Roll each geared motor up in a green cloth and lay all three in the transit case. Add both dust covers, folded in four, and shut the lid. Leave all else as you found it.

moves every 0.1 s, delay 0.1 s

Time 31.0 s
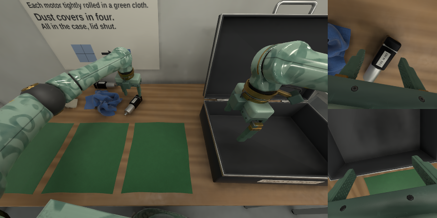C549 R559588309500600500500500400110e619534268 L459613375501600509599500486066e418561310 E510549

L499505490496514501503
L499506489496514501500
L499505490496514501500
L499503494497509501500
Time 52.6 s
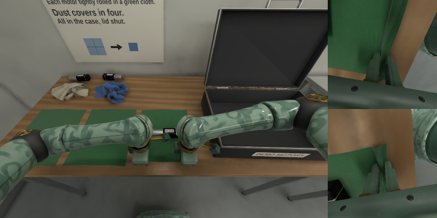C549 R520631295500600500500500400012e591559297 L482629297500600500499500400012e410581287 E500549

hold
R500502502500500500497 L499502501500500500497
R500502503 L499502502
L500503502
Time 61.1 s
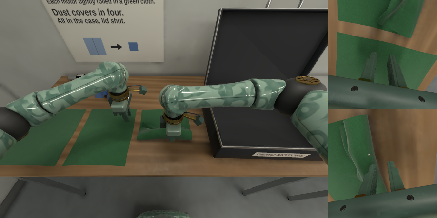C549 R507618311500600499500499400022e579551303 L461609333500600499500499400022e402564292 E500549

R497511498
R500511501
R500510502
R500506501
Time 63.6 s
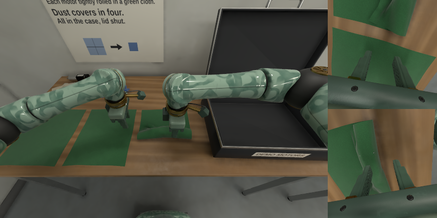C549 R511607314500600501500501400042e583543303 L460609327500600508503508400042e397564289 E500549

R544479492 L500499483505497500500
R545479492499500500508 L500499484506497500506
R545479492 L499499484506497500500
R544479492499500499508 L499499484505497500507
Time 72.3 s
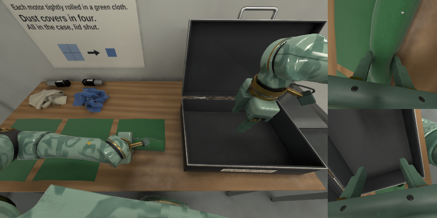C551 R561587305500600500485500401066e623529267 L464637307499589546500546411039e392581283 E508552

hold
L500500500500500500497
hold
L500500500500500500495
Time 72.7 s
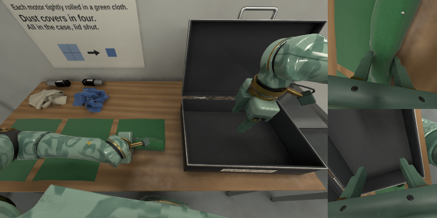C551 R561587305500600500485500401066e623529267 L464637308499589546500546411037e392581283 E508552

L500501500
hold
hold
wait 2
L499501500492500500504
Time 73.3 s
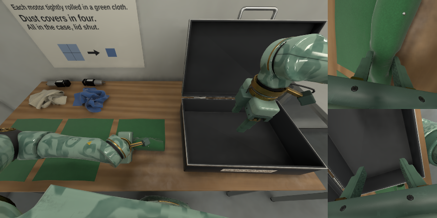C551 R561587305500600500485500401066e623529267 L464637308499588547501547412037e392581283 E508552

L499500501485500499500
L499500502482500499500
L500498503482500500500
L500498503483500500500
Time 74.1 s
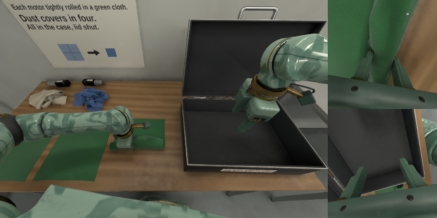C551 R561587305500600500485500401066e623529267 L463637309500600504500504400036e393574290 E508552

L500498504484500499500
L500498503484500499500
L500499503484500500500
L500499503483500500500
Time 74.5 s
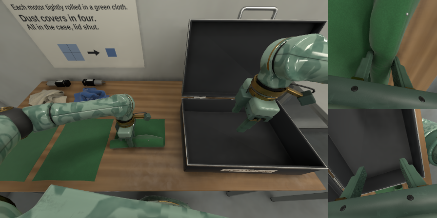C552 R561587305500600500485500401066e623529267 L463636311501598479500479402036e397572294 E508552

L500499503483500500500
L500499503484499500500
L500500503484499500500
L500500503483500500500
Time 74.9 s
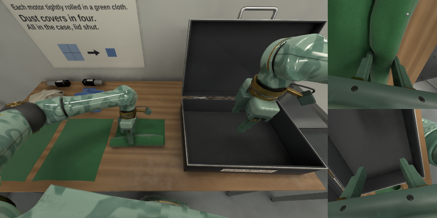C552 R561587305500600500485500401066e623529267 L463636312501589455500455411036e403572299 E508552

L500500503485500500500
L500500502491500500500
hold
hold
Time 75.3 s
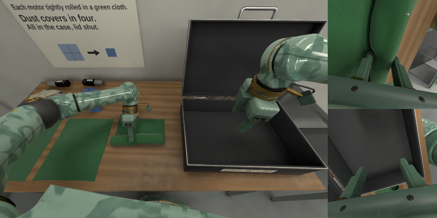C552 R561587305500600500485500401066e623529266 L464636313501577436500436423036e411572303 E508552

hold
L500500501501500501510
L500499502
L499500502
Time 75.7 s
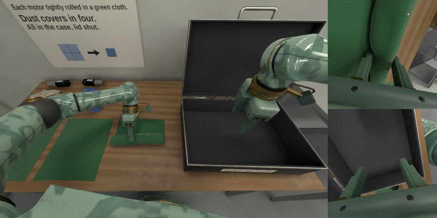C551 R561587305500600500485500401066e623529267 L464636313501577437500437423044e411572303 E508552

L499500503501500500510
L499498504503500500500
L499499506504500500509
L499498507504500500500
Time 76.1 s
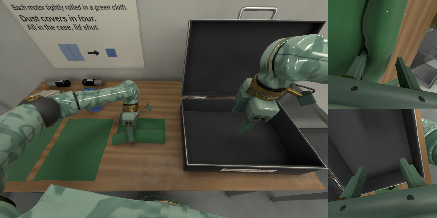C551 R561587305500600500485500401066e623530267 L464635315500579438500438421055e411571304 E508552

L500498507505500501500
L500496505509500501500
L500496502512500500500
L500497500514500500500
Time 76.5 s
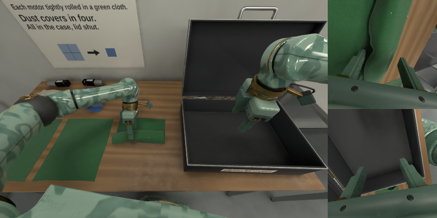C552 R561587305500600500485500401066e623529266 L463634317500584446501446416064e409570303 E508552

L500497501514500500503
L500497501514501500500
L500497500515500500500
L500498499515500500500
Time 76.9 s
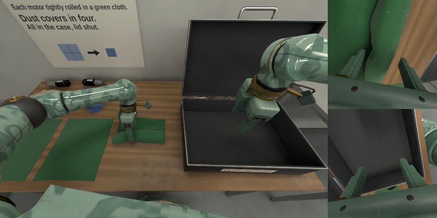C552 R561587305500600500485500401066e623529267 L464633318500593464501464407067e403569300 E508552

L500500498516500500500
L500501497516500500500
L499500497517500500500
L500499497517501500500
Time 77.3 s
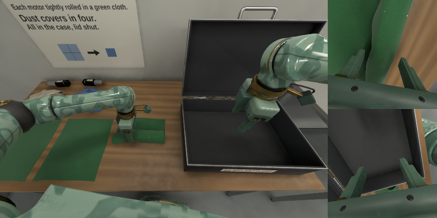C552 R561587305500600500485500401066e623529267 L463633317500599487501487401067e397569297 E508552

L500499497516501500500
L500499497516500500500
L500500497517500500497
L500502498518500500500
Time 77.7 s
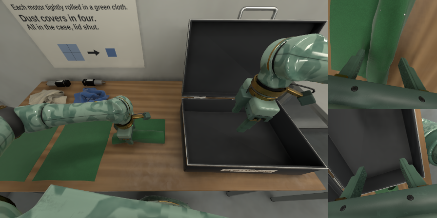C552 R561587305500600500485500401066e623529267 L463632316500599512501512401067e394570293 E508552

L500504499518500501500
L500505499518500501500
L500504499518500500500
L500502499511500500500
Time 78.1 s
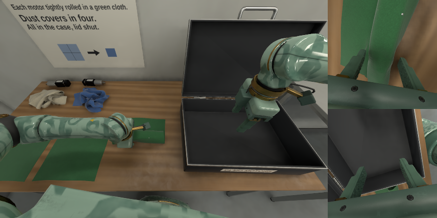C552 R561587305500600500485500401066e623529267 L464634316499593538501538407064e392575289 E508552

L500500500504500500500
L500500500
hold
L500500500500501500493
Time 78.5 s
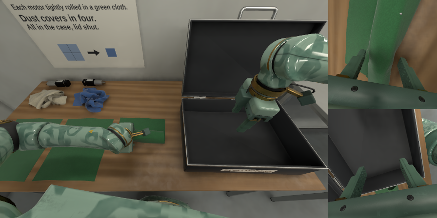C552 R561587305500600500485500401066e623529267 L464634316499588547501547412064e392577287 E508552

L500503501
L500506503499501500493
L500506503
L500503502500500500495
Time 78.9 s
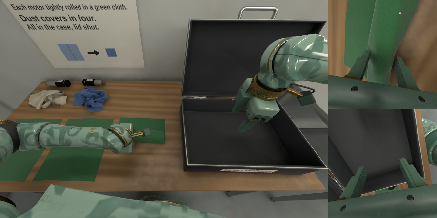C551 R561587305500600500485500401066e623529267 L464636317500589546500546411050e392577287 E508552

L500502500
hold
hold
L500499500500500500496
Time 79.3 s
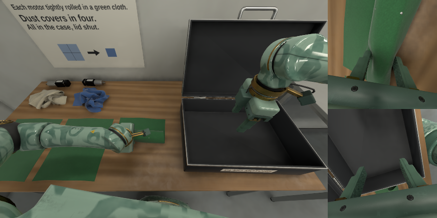C551 R561587305500600500485500401066e623529267 L464637317500589546500546411045e392577286 E508552

hold
hold
hold
L500500500500500500496
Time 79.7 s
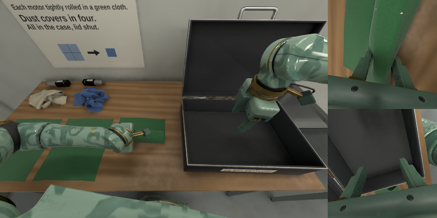C551 R561587305500600500485500401066e623529267 L464637317500589546500546411041e392577286 E508552

hold
hold
L500500500500500500495
hold
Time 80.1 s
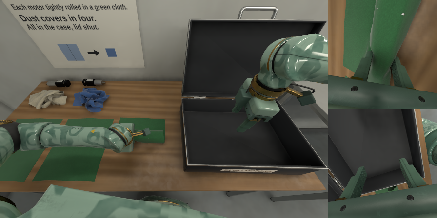C551 R561587305500600500485500401066e623529267 L464637317500589546500546411037e392577287 E508552

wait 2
L500500500499500500500
L500499501493500500500
L499498502487500500500
L500498503484500500500
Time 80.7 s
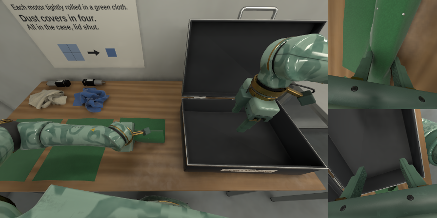C551 R561587305500600500485500401066e623529267 L464637318500591542500542409037e392577287 E508552

L500497504484499500500
L500497504484499499500
L500498503484500499500
L500498503484500500500
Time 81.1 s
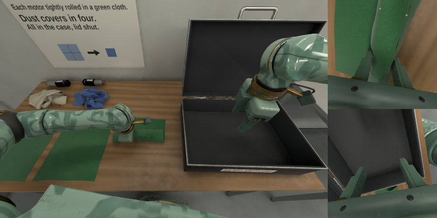C552 R561587305500600500485500401066e623529267 L463636319500598518500518402036e394572292 E508552

L500498503484500500500
L500498503484500500500
L500498503484500500500
L500498503484500500500
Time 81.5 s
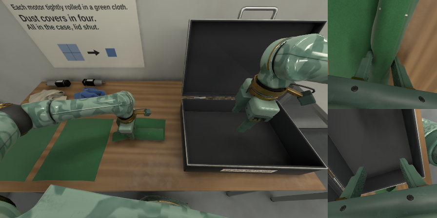C552 R561587305500600500485500401066e623529267 L463636320500600494500494400036e397570296 E508552

L500499503485499500500
L500499503484499500500
L500499503484500500500
L500499504484500500500
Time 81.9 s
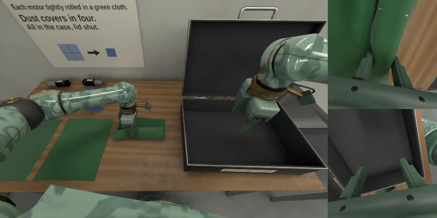C551 R561587305500600500485500401066e623529267 L463635321500595469500469405036e403569300 E508552

L500499504484500500500
L500500503484500500500
L500500503486500500500
L500499502492500500500
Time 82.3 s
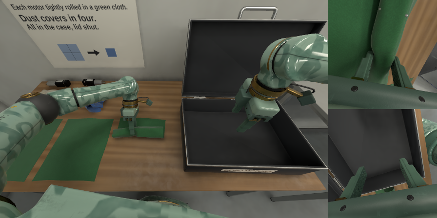C552 R561587305500600500485500401066e623529267 L463635323501584446500446416036e412569305 E508552

hold
hold
L500499500500500500510
L500498501500500501511
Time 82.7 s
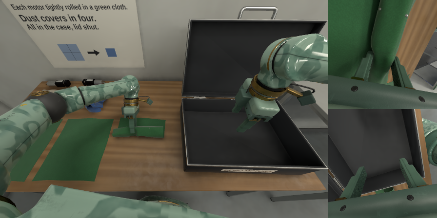C552 R561587305500600500485500401066e623529267 L464635324501580441500441420036e416569306 E508552

L500497502
L500497503500500500509
L500497504503500500500
L500496506506500500508
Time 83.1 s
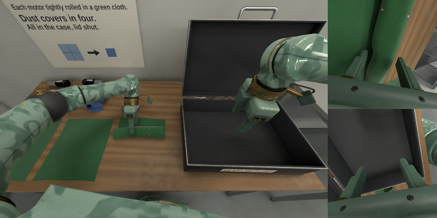C552 R561587305500600500485500401066e623529267 L463635325500580440500440420056e416569307 E508552

L500496506507500500500
L500496506507500500500
L500497504511500500500
L500497502517500500500
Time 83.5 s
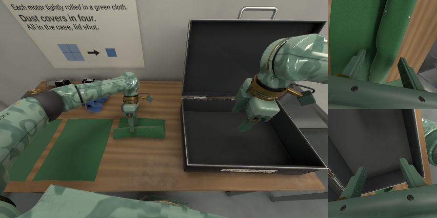C552 R561587305500600500485500401066e623529267 L464633327500586448500448414064e414568306 E508552

L499497501519500500500
L499497501519500500503
L500498500517500500500
L500499498516500500500
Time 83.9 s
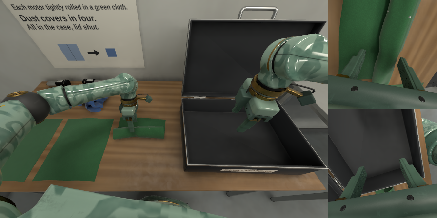C551 R561587305500600500485500401066e623529267 L463632328500596473500473404065e405567303 E508552

L500500497515500500500
L500500497515500500500
L500500497515500500500
L500500497515500500500
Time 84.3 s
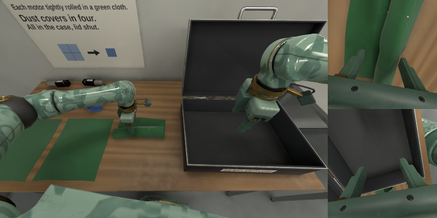C551 R561587305500600500485500401066e623529267 L464632328500600496501496400067e399567299 E508552

L500499497514501500500
L499500497515501500500
L500502498517500501500
L500505499518500501497
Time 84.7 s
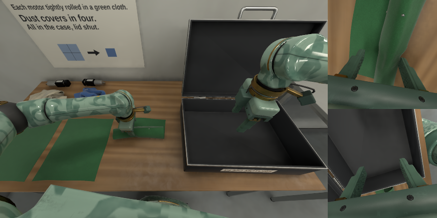C552 R561587305500600500485500401066e623529267 L463632327500598518500518402067e395569295 E508552

L500505500518500500500
L500504500517500500500
L500503499511500500500
hold
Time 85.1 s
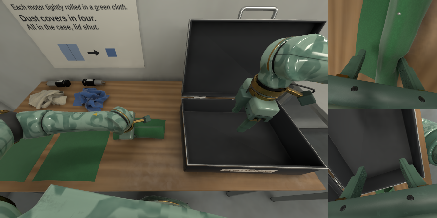C551 R561587305500600500485500401066e623529267 L463634327499590543500543410064e393573291 E508552

L500500500501500500500
hold
hold
hold
